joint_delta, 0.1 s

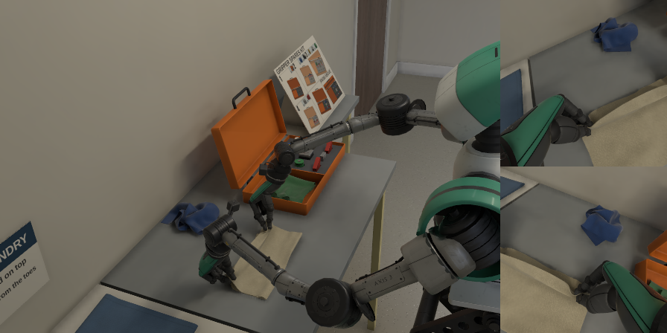R joints 86 29 -98 65 91 -52 44, 606 -92 834, -36 34 -87, 93 1 -38, 0, tips 15 41 125, 24 49 125, 6 50 126, -10 43 56, -22 42 51. L joints 57 23 -40 65 51 -78 30, 608 144 834, -36 -28 -89, -93 1 37, 0, tips 14 -42 126, 25 -49 125, 4 -50 126, -10 -42 56, -22 -42 51. Torso joints 258. Base. Camera 23 1115 1838, 39 -76 -51, -90 -42 -6

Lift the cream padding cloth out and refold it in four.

R505501486504494519506517t500485500i500516500m501517500r500496507l500499506 L493503499507493515501517t501516499i499482501m502482499r500503507l501502507 B500500500
